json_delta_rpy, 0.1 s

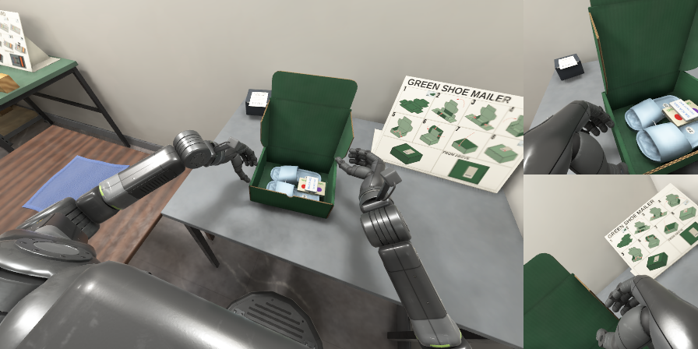R 519 -51 198, 61 75 -26, 78 -63 0, 35, tips 15 22 124, 21 71 125, 4 72 126, -13 72 121, -28 74 109. L 454 214 102, 3 -48 -88, -99 -11 3, 57, tips 15 -11 124, 21 -82 126, 4 -83 126, -12 -83 122, -27 -85 109. Base. Head 20 51. Camera 71 28 624, 57 22 -79, 35 -94 -1

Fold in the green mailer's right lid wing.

{"right": {"position": {"x": 4.4, "y": -2.7, "z": -0.3}}, "left": {"position": {"x": 0.3, "y": -2.9, "z": 3.5}, "rotation": {"roll": -0.1, "pitch": 0.0, "yaw": 1.3}, "grip": 0.60}}
